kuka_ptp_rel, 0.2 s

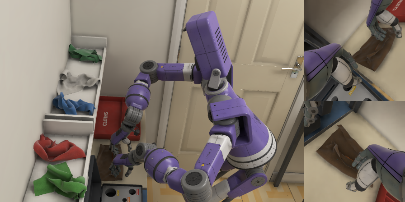R joints 108 22 -100 100 57 -74 80, 477 11 64, -31 -4 -95, 95 10 -31, 47, tips 15 16 125, 21 78 126, 4 78 126, -13 78 122. L joints 101 67 -92 124 45 -49 47, 472 182 103, 0 0 -100, -90 43 0, 25, tips 15 -27 125, 21 -67 125, 4 -67 125, -12 -67 121. Torso joints 375. Base. Camera 472 1266 1305, -7 -80 -59, -100 1 9

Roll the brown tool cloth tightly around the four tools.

R: PTP_REL {A1 -0.85, A2 -1.31, A3 0.22, A4 -2.51, A5 1.05, A6 -0.40, A7 0.34}
R: GRIP(47.4)
L: PTP_REL {A1 -0.06, A2 0.33, A3 0.07, A4 0.08, A5 0.24, A6 -0.02, A7 0.05}
L: GRIP(25.1)
